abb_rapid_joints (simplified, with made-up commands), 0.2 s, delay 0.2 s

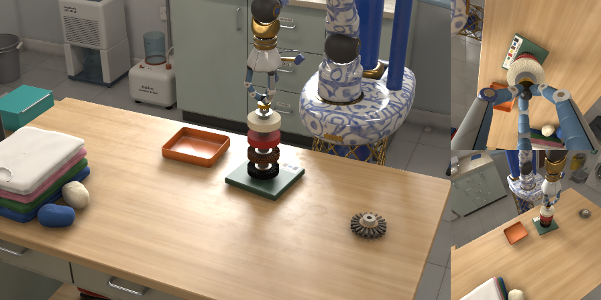R joints 2 14 -12 95 3 71 -2, 480 -92 270, -1 0 -100, 98 -21 0, 10, tips 0 -12 144, 10 9 145, -13 2 144. Torso joints 573. Base. Camera 2023 522 1105, -77 -37 -52, -42 91 -2
MoveAbsJ [2.5,13.8,-11.6,95.4,2.6,71.3,-2.2], v10, fine, tool0;
g_MoveTo 10.2;
Set_thumb [0.0,-12.3,144.5];
Set_index [10.2,9.1,144.7];
Set_middle [-13.2,2.4,143.7];
Set_torso [572.6];
Set_base [0.0,0.0,0.0];

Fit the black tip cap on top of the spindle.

MoveAbsJ [2.7,14.3,-11.6,95.8,2.8,70.6,-2.5], v20, fine, tool0;
g_MoveTo 31.6;
Set_thumb [0.0,16.8,124.1];
Set_index [-24.0,-15.0,111.0];
Set_middle [23.4,-12.1,113.5];
Set_base [0.2,0.1,0.0];
